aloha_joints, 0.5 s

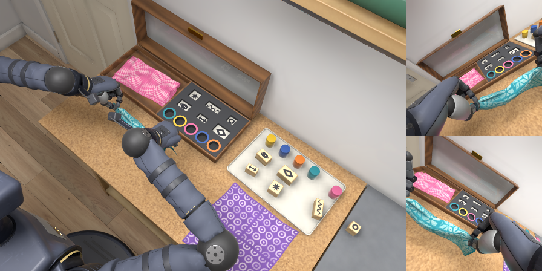R joints 112 44 -82 118 -101 89 -98, 493 -117 140, 1 14 -99, 100 -10 0, 0, tips 15 40 125, 16 55 126, 6 45 63, -10 43 56, -22 42 51. L joints 112 39 -82 111 82 -84 72, 509 77 152, -1 -14 -99, -100 9 0, 0, tips 16 -44 122, 16 -57 124, 7 -45 63, -10 -43 56, -22 -42 51. Torso joints 461. Base. Camera 123 -504 1081, 43 27 -86, 57 -82 2
[1.951, 0.673, -1.433, 1.936, 1.424, -1.463, 1.257, 0.00, 0.016, -0.044, 0.122, 0.016, -0.057, 0.124, 0.007, -0.045, 0.063, -0.010, -0.043, 0.056, -0.022, -0.042, 0.051, 1.953, 0.764, -1.438, 2.054, -1.755, 1.560, -1.709, 0.00, 0.015, 0.040, 0.125, 0.016, 0.055, 0.126, 0.006, 0.045, 0.063, -0.010, 0.043, 0.056, -0.022, 0.042, 0.051, 0.461, 0.000, 0.000, 0.000]

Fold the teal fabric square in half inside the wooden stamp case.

[1.918, 0.869, -1.410, 1.918, 1.456, -1.435, 1.041, 0.00, 0.016, -0.054, 0.118, 0.018, -0.046, 0.120, 0.007, -0.045, 0.063, -0.011, -0.043, 0.056, -0.021, -0.041, 0.052, 1.958, 0.511, -1.464, 1.899, -1.791, 1.568, -1.610, 0.01, 0.016, 0.058, 0.119, 0.019, 0.037, 0.120, 0.006, 0.045, 0.063, -0.010, 0.043, 0.056, -0.021, 0.041, 0.052, 0.460, 0.000, 0.000, 0.000]
